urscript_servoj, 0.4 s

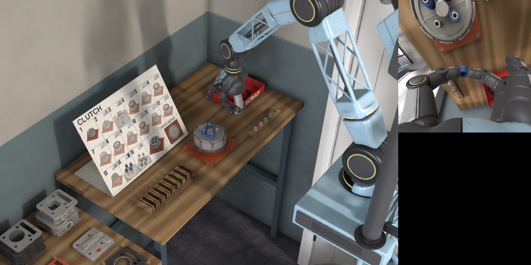R joints -2 26 -12 114 8 39 6, 652 -87 110, 4 -1 -100, 93 -36 4, 13, tips 0 -20 158, 30 98 176, 0 15 160, -30 106 171. Torso joints 487. Base. Camera -359 1367 1486, 47 -60 -65, -78 -63 1
servoj([-0.0264, 0.4543, -0.2072, 1.9860, 0.1342, 0.6740, 0.1079])
rq_move(234)
set_thumb([0.000, -0.020, 0.158])
set_index([0.030, 0.098, 0.176])
set_middle([0.000, 0.015, 0.160])
set_ring([-0.030, 0.106, 0.171])
set_torso([0.487])
set_base([0.000, 0.000, 0.0000])

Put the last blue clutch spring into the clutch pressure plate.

servoj([-0.2355, 0.4294, -0.2814, 2.0268, 0.1638, 0.6841, 0.5488])
rq_move(255)
set_thumb([0.000, -0.017, 0.156])
set_middle([0.000, 0.010, 0.157])
set_ring([-0.030, 0.109, 0.170])
set_base([0.000, 0.000, -0.0002])
